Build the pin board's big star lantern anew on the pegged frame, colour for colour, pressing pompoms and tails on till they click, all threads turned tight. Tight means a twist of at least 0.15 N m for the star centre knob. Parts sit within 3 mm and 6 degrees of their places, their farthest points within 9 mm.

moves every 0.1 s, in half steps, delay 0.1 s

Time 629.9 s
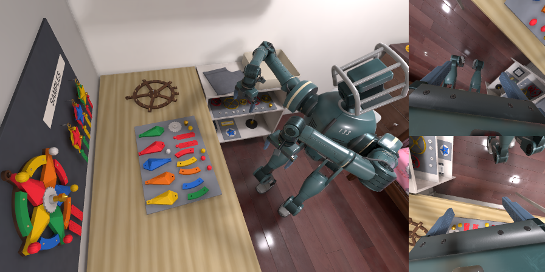C553 R561710461499600500560501420110e592671528 L586704374501600500440500580110e646657331

hold
L505500492500502502500
L512500483499504506500
L525498464499506514500
L539498445500510522500
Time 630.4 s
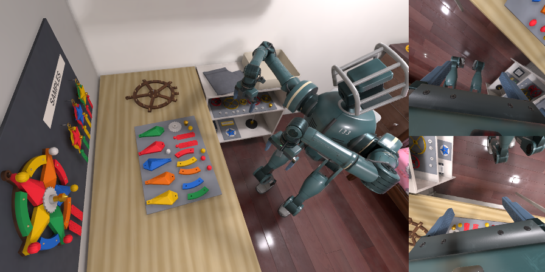C553 R561710461499600500560501420110e592671528 L587704372498600500441499581110e648657329

L553498424499514528500
L560498413497516530500
L565496407495518532500e628524419
L567496408493518534500e639532430
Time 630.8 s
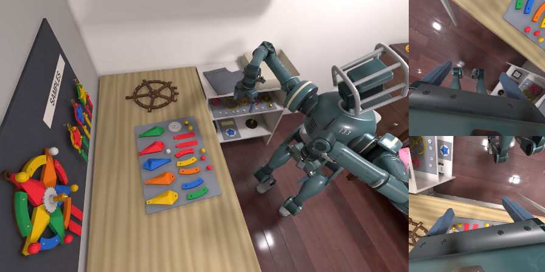C553 R561710461499600500561500420110e592671528 L598704356478597500451489586110e666659312

L567496408493516534500e646544441
L567496406493516534500e649558455
L567496406491516533500e653566472
L569496406489514533500
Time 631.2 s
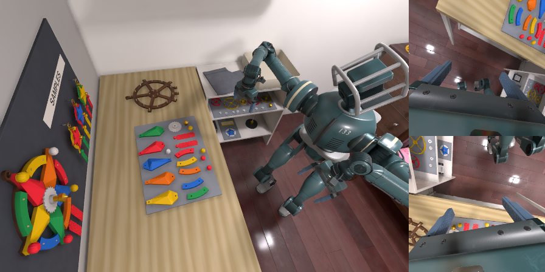C553 R561710461499600500561500420110e592671528 L612703337454589500466483592110e696668300

L569496406489514531500
L569496406489514531500
L566496412489512531500
L560494419489510529500
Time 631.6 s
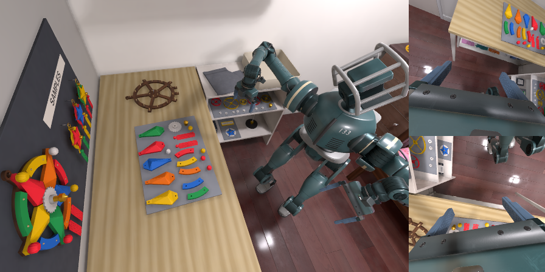C553 R561710461499600500561500420110e592671528 L626702318434575500480483597110e727684301

L546496436490508521500
L532498457493506513500
L518498478495502508500
hold
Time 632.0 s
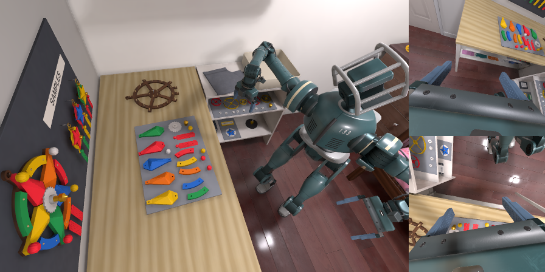C553 R561710461499600500560500420110e592671528 L635701307424565500488486598110e745692310

L500500498
hold
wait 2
B501500500
B505497501
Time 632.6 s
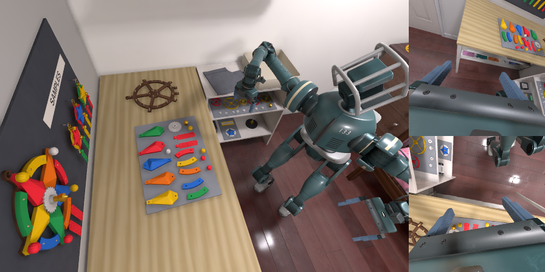C553 R561710461499600500561501420110e592671528 L635701306423564499487487598110e747693311

B513492502
B524486504
B533481505
B541477507
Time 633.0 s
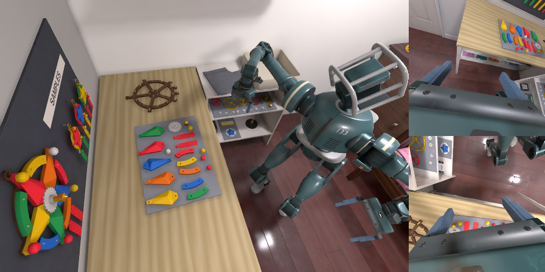C553 R556710460499600500561501421110e586671526 L631701305423564498487487598110e742693311

B548473508
B554470509
B558467509
B560466510
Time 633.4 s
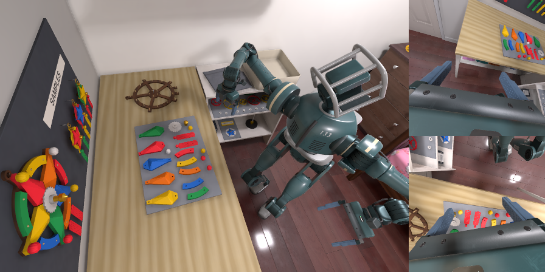C553 R533710454499600500563501422110e562671521 L611701301423564497485487598110e723693309

B561466510
B561466510
B559467509
B555469509
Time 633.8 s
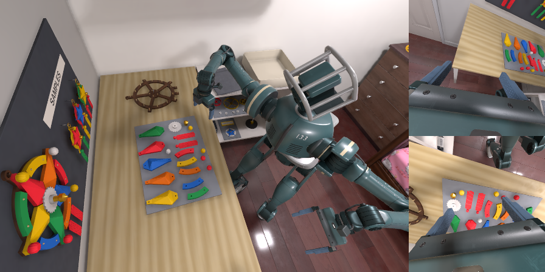C553 R503710446499600500565501424110e530671514 L586701295424564495482487597110e697693306

L502500500 B550472508
B543475507
B535480506
B527485505
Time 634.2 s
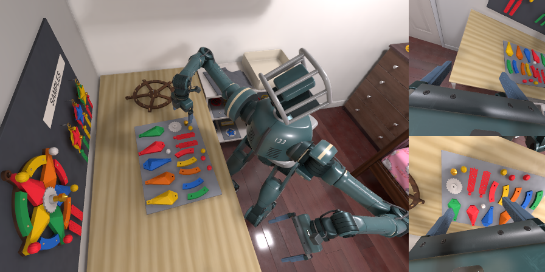C553 R479710438499600500567501425110e504671507 L565701290424564493480487597110e676693304

B518490503
B509495501
hold
hold
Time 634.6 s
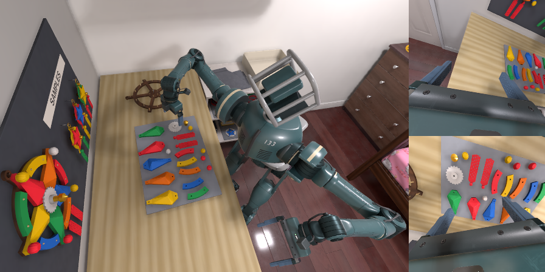C553 R469710435499600500567500426110e494671504 L556701287424565492479487597110e667693302

hold
hold
hold
hold
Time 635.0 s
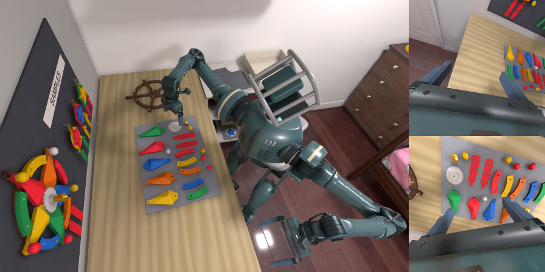C553 R469710435499600500567501426110e494671504 L557701288424564492479487597110e668693302

R500502500 L500502500
R500514500e500514500 L500514500e500514500
R500532500e500532500 L500532500e500532500
R500546500e500546500 L500548500e500544500
R500552500e500550502 L500552500e502546502
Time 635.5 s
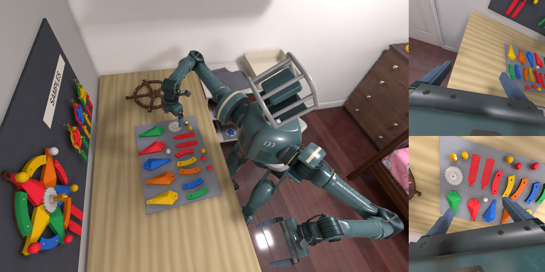C553 R469715435499600500567501426110e494674504 L557706288424564492479487597110e668696303

R500552500e500548502 L500550500e502546502
R500546500e500544500 L500544500e500544500
R500532500e500538498 L500534500e496542498
R500516500e500524498 L500518500e496528496
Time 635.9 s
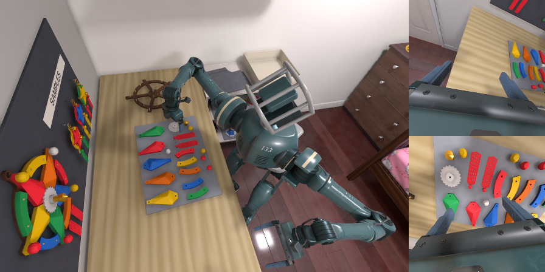C553 R469725435499600500567501426110e494684505 L557716288424564492479487597110e668705303

hold
hold
hold
hold
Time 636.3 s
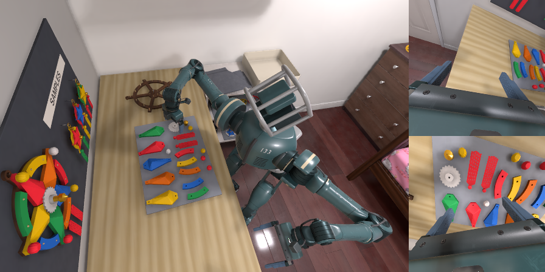C553 R469726435499600500567501426110e494687504 L557717288424564492479487597110e667709302

hold
R498502500
R494502497496504498500
R487506493492508495500e492520501
R479508490489510493500e486532501
R471514485485512491500e480544498
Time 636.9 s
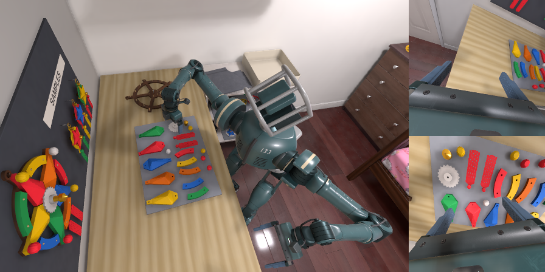C553 R468726434501600497565498424110e493689504 L557717288424564492479487597110e667709302

R466518481481516488500e476552494
R460524472479518486500e471562489
R455528464480520482500e464564479
R452534453480520480500
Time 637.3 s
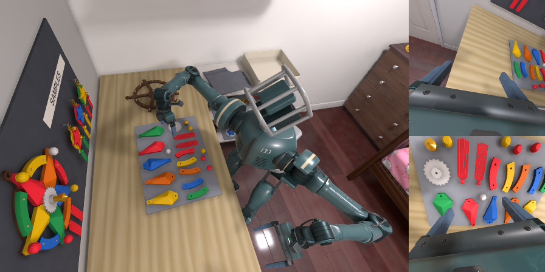C553 R461730430508598484556482419110e488699503 L557717288424564492479487597110e667709302

R453540444482520478500e456568458 Le500502500
R454544430484518476500e449566443
R457544416488514477500e448556431
R462546404494512477500e447550417
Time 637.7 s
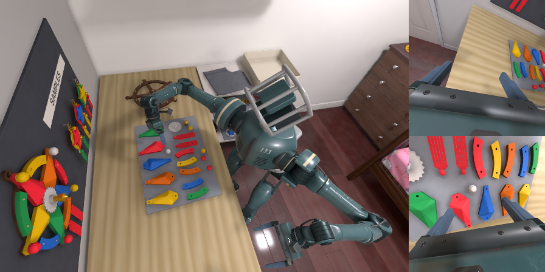C553 R452737419521593469540463416110e479713494 L557717288424564492479487597110e667709302

R470544393498510480500e448538405
R478542384504508482500e451528393
R485534378509506489500e456516384
R491526379513504493500e463496380
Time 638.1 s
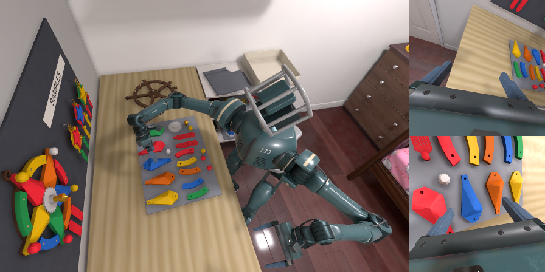C553 R445746397533588466528456415110e468722474 L557717288424564492479487597110e667710302

R497518381516504499500e471478381
R498510387520504506500e481470382
R499500396521504512500e490460387
R496494407521504516500e500456394
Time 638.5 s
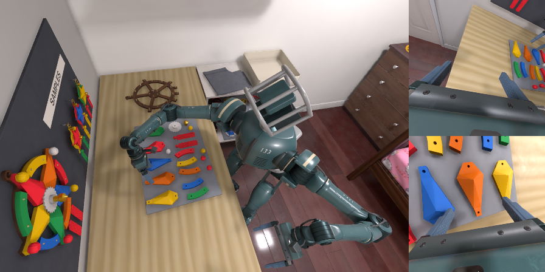C553 R444750372534591476525466409110e462719449 L557717288424564492479487597110e667710302

R493486421520504520500e507448404
R492482433520504522500e514450411
R489476443518504526500e519450425
R488474453514506525500e520454436 Le500498502
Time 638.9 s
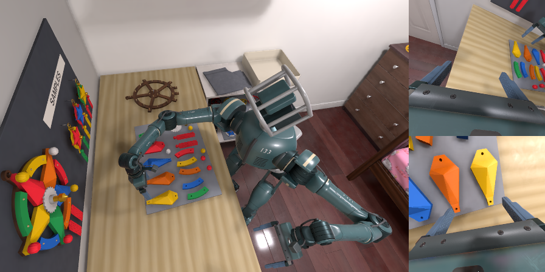C553 R443748355522597489525484405110e463709428 L557717288424564492479487597110e667709302

R487470463512506523500e521456448
R488470473508504519500
R490478481507504517500
R493484487505504511500
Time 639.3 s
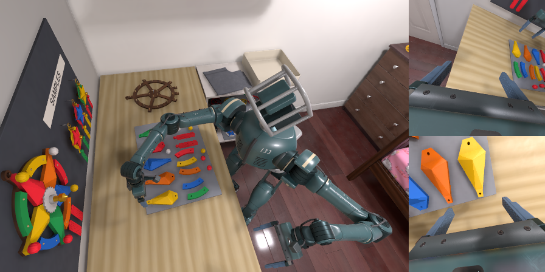C553 R441742347505600498524497403110e467700416 L557717288424564492479487597110e667709302

R497492492503502506500
hold
R500500500
hold
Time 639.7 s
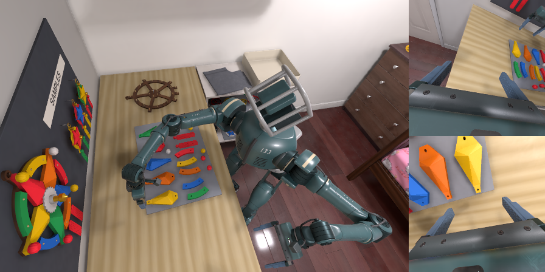C553 R440740345500600500522501402110e469698413 L557717288424564492479487597110e667709302

hold
R502512498498498500500
R504528498
R508550497500496500500
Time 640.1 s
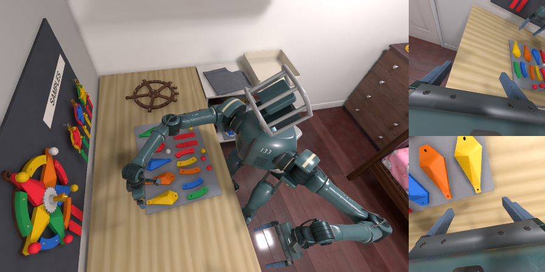C553 R440740345500600500522500403110e468698414 L557717288424564492479487597110e667709302

R508560497
R508554497500496498500
R506538497
R504518498
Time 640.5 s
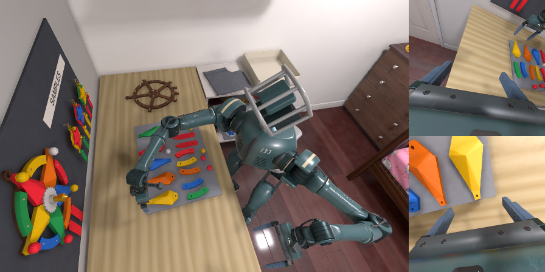C553 R442751344500600500525500403110e467704415 L557717288424564492479487597110e667709302

hold
R500500500
R500500500500500500460
R500500500500500500460
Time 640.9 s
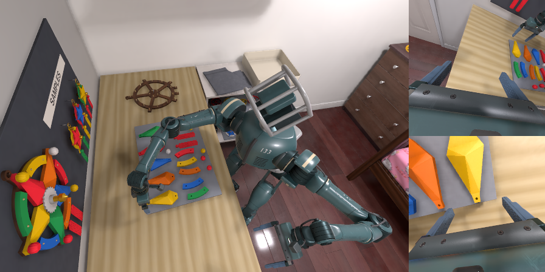C553 R442753344501600500525499403110e467705415 L557717288424564492479487597110e667709302

R500500500500500500460
R500500500500500500460
R500500500500500500460
R500500500500500500460
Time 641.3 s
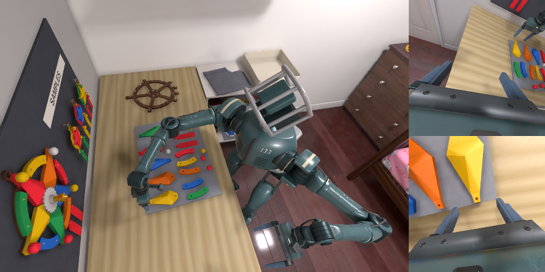C553 R442753344501600500525499403081e467705415 L557717288424564492479487597110e667709302

R500500500500500500462
hold
hold
hold
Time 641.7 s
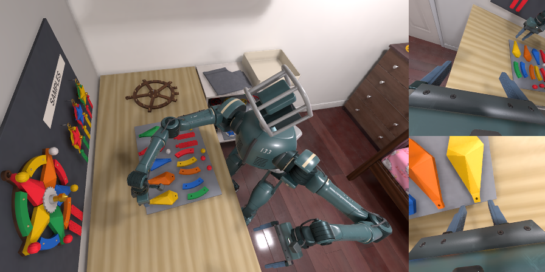C553 R442753344501600500525499403045e467705415 L557717288424564492479487597110e667709302

hold
hold
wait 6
R500512498
R502524498
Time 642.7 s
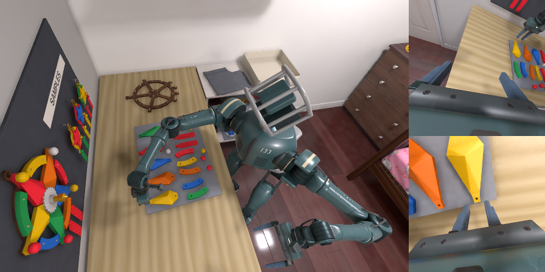C553 R442754344500600500525499403034e467705415 L557717288424564492479487597110e667709302

R502536500
R500540500
R500540500
R500532500
